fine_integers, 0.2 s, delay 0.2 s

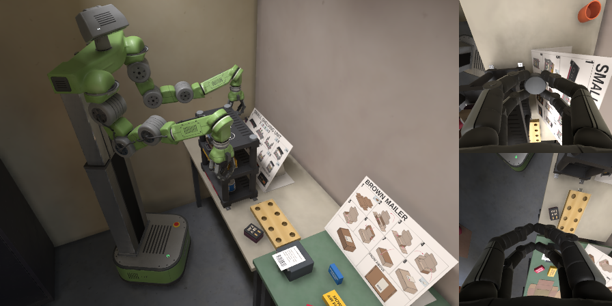R 558 -323 1160, 0 0 -100, 76 65 0, 0, tips 18 -8 146, 18 5 146, -18 6 146, -18 -7 146. L 559 389 1024, 0 0 -100, 92 38 0, 16, tips 19 16 146, 18 -16 146, -18 -17 146, -18 16 147. Base. Camera 694 -1267 2022, -9 78 -62, 100 9 -3
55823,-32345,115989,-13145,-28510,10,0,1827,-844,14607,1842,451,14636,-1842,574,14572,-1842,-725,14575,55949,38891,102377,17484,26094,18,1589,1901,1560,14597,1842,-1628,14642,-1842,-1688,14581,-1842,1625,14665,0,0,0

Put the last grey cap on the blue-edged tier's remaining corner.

55816,-32366,115983,-13143,-28505,-1,0,1827,-602,14498,1842,74,14472,-1842,251,14423,-1842,-419,14423,61617,34376,110055,17602,26024,4,93,1870,1000,14402,1842,-446,14243,-1842,-819,14268,-1842,433,14237,13,-6,1
